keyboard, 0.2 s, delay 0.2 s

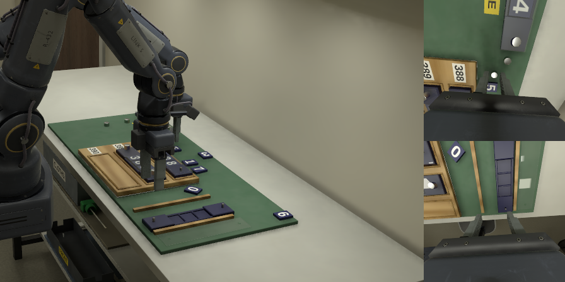R -94 621 1346, 0 100 0, 49 0 -87, 57. L -78 694 1783, 0 100 0, 87 0 49, 25. Base. Camera 726, 2 36 93, 100 -6 0

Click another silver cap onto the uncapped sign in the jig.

L> x25
